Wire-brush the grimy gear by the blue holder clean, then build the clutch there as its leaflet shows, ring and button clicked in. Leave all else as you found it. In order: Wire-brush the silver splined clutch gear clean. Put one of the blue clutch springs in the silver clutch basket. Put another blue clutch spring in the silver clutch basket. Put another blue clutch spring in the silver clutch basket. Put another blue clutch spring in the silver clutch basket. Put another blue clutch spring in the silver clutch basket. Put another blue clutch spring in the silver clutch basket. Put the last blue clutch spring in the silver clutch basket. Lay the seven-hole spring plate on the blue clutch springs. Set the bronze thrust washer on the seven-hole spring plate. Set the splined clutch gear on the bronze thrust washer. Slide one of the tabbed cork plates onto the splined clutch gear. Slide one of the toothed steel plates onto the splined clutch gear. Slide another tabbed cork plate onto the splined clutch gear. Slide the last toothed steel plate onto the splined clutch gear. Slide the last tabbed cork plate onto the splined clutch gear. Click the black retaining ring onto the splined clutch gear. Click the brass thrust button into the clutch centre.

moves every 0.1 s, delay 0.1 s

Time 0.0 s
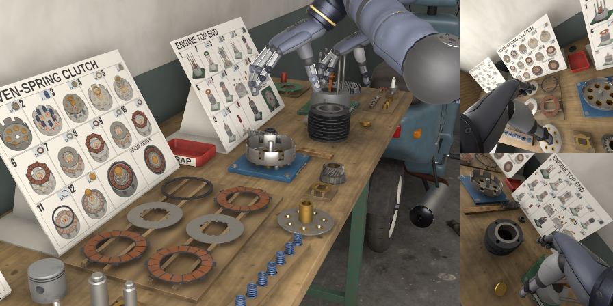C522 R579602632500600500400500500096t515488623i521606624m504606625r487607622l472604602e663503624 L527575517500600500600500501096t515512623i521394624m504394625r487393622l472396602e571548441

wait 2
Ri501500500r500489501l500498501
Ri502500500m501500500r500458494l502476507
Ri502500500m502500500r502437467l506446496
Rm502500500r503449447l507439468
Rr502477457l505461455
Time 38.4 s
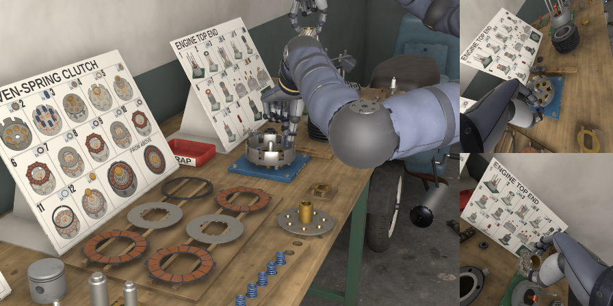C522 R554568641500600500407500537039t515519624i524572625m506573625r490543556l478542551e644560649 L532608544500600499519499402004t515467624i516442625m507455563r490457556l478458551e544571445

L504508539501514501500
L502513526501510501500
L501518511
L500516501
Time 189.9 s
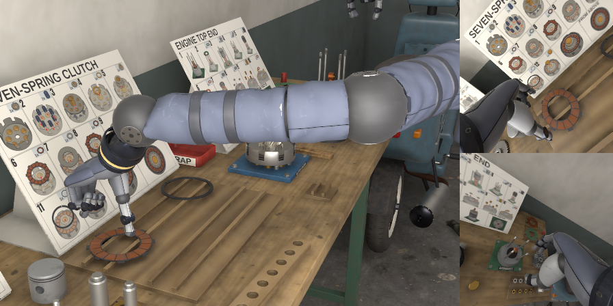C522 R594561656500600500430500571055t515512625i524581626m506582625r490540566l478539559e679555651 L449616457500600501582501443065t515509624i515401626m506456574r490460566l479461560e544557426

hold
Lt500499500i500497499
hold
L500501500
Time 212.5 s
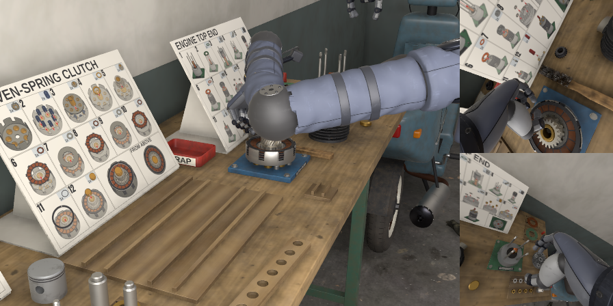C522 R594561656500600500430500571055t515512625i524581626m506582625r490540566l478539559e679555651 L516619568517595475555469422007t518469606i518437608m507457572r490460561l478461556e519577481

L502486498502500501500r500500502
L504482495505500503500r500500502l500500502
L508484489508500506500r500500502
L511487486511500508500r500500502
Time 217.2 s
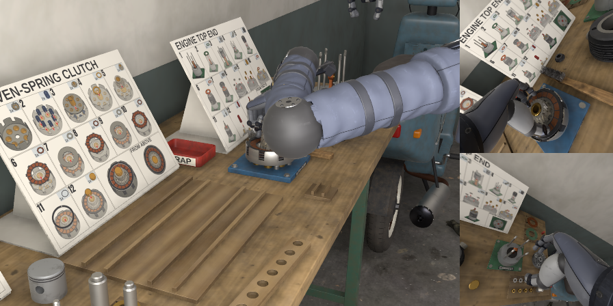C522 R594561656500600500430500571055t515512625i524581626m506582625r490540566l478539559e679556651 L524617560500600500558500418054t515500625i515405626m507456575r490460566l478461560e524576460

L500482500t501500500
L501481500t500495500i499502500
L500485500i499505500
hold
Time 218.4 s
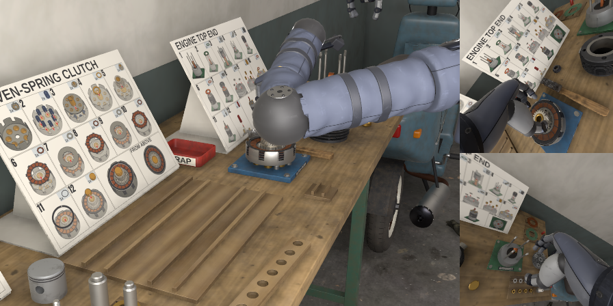C522 R594561656500600500430500571055t515512625i524581626m506582625r490540566l478539559e679556651 L532603568501600499553499415031t515485624i515422625m507456575r490460566l478461560e520574472

L535491534500507500500t500498500i500504500e495499548
L537492536501507500500t500498500e498500550
L537494536501508500500t500497500
L537496535500508500500i500502500m500500499
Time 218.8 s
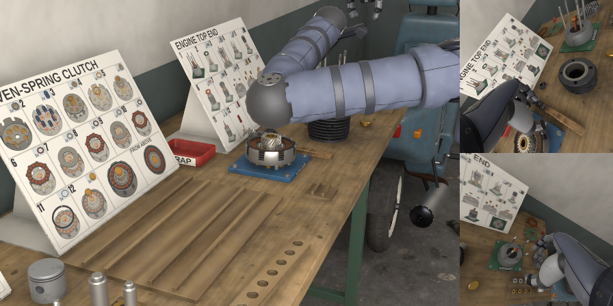C522 R594561656500600500430500571055t515512625i524581626m506582625r490540566l478539559e679555651 L548600583500600499543499410026t515482624i515426625m507456575r490460566l478461560e519574494

L537498535501508500500t501494499i501507499m500500498r500500498l501500498
L537499536501508501500t500498500i500502500m499500500r500500499l501500500
L537501536501507501500t501494499i501505499m500500499r500500499l500500499
L538503536501507500500t500502501i500496501m500500501r500500501l500500501e515500542
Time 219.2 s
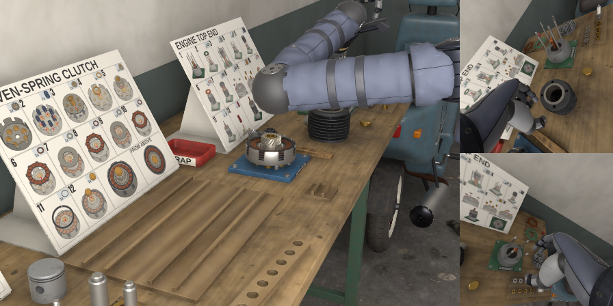C522 R594561656500600500430500571055t515512625i524581626m506582625r490540566l478539559e679555651 L565600599499600500532500405020t515478624i515430625m506456574r490460565l479461559e524575516

L537505535501508500500e517499539
L536507534501508500500e520502537
L536510534502508500500e522504535
L535516534502507500500
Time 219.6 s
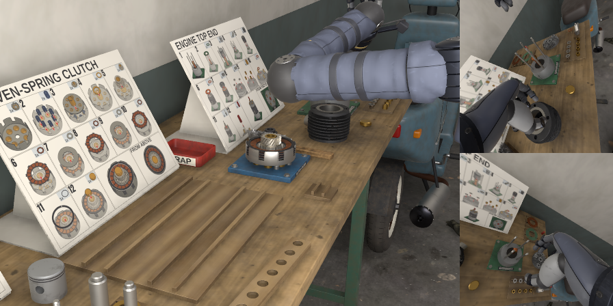C522 R594561656500600500430500571055t515512625i524581626m506582625r490540566l478539559e679555651 L581603615499600501520501402024t515480625i515426626m506456574r490460566l479461560e533575533

L533520532501507500500
L527525525501506500500
L520529519501505500500
L511527511501503500500
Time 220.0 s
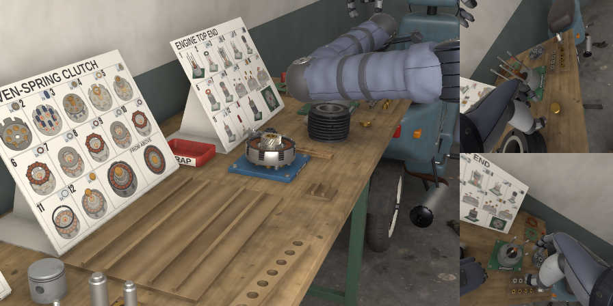C522 R594561656500600500430500571055t515512625i524581626m506582625r490540566l478539559e679556651 L594613627499600501511501401024t515480625i515426626m506456574r490460566l479461560e543580543

L505522504501502500500
L501513501
hold
hold
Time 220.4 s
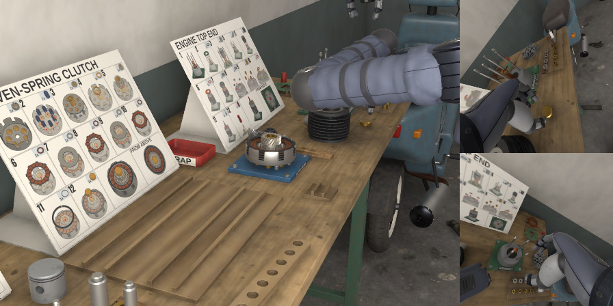C522 R594561656500600500430500571055t515512625i524581626m506582625r490540566l478539559e679556651 L595620628499600502509502400024t515480625i515426626m506456574r490460566l479461560e544583543

hold
L501507499500500499500
L501515499
L501518499
L501517500e501505498
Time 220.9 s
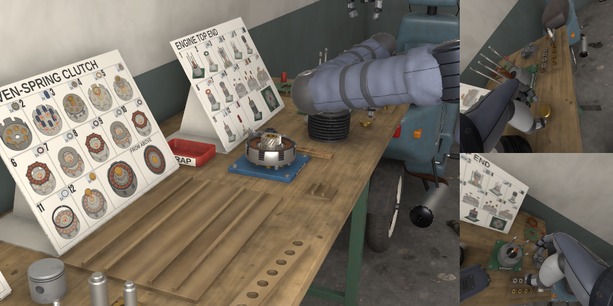C522 R594561656500600500430500571055t515512625i524581626m506582625r490540566l478539559e679556651 L595624628500600502509502400024t515480625i515426626m506456574r490460566l479461560e544587542

L500514500
L499510499
L500506499
hold
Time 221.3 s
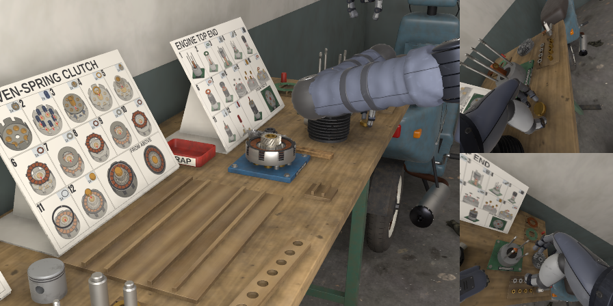C522 R594561656500600500430500571055t515512625i524581626m506582625r490540566l478539559e679555651 L595629628500600502509502400024t515480625i515426626m506456574r490460566l479461560e545588541

L500500500
hold
Lt500495500i500504500
Lt500494500i500505500
Lt500494500i500505500
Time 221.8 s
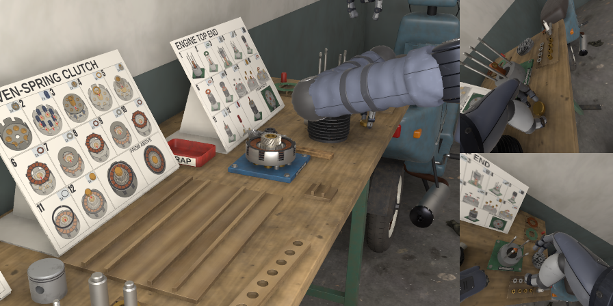C522 R594561656500600500430500571055t515512625i524581626m506582625r490540566l478539559e679555651 L595630628500600502509502400019t515477625i515429626m506456574r490460566l479461560e545588541

Lt500495500i500506500
Lt500495500i500501500
Lt500494498i500507498m500500499r500500499l500500499
Lt501488496i502513496m500500497r500500497l500500497
Lt501483495i502519495l501500497
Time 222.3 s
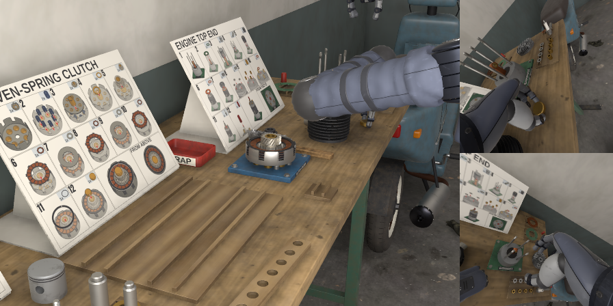C522 R594561656500600500430500571055t515512625i524581626m506582625r490540566l478539559e679555651 L595630628500600502509502400015t515474625i515431625m506456574r490460565l479461559e545588541

Lt501482495m500500497r500500497
Lm500500497r500500497l501499498
Lt502481495i503518495m500500497l501500498
Lm500500497r500500497l500500498
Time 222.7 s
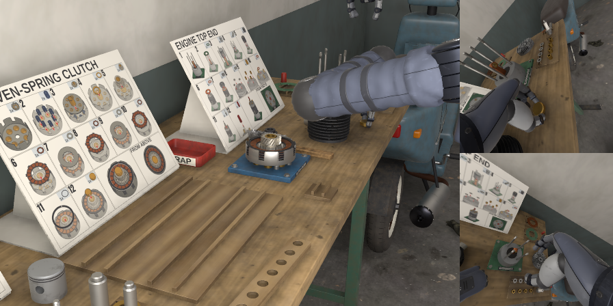C522 R594561656500600500430500571055t515512625i524581626m506582625r490540566l478539559e679555651 L595630628500600502509502400014t515473624i515432625m507456570r490460562l479460556e545588541

L500498500t502481494i503518494m500500497r500500497l500500498
L500489500t502481494i502519494m500500497l500500498
L499478499m500500497r500499498l500499498
L496467496500498500500m500500497r500499498l500499498
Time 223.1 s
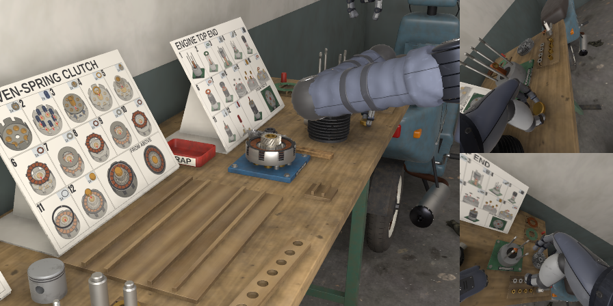C522 R594561656500600500430500571055t515512625i524581626m506582625r490540566l478539559e679555651 L595626628500600502509502400014t515473624i516433625m507456566r490460559l479460553e544586542

L491461491500496500500
L485459485500495500500
L479460479499495500500m500499499r499499499l500499499e482478488
L473465474499494500500e479479482
